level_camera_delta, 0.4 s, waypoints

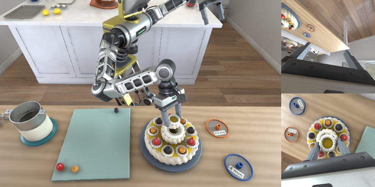R 133 522 391, 21 93 -30, -81 -1 -58, 56. L 380 307 863, 35 79 -51, 83 0 56, 110. Camera 692, 1 70 72, 100 -1 0

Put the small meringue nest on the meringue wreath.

R511501503500498500499 L500500500500500500500
